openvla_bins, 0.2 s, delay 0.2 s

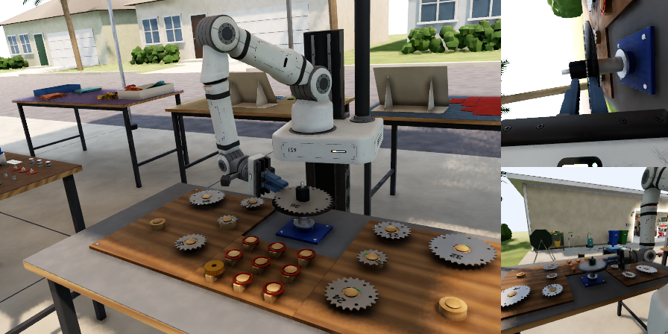R 87 55 1116, 64 32 -69, 0 90 43, 13. Base. Camera 514, -9 -94 -32

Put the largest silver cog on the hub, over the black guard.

123 126 134 128 128 128 29 128 128 128
